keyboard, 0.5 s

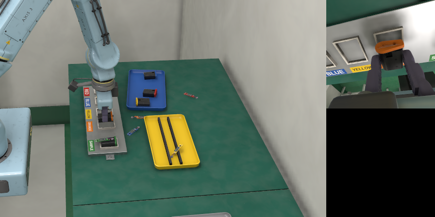R -144 908 1408, 1 100 0, 16 0 -99, 31. Camera 960, 2 53 84, 100 -4 0

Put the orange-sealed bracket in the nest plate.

> d2 f10 s1 x5
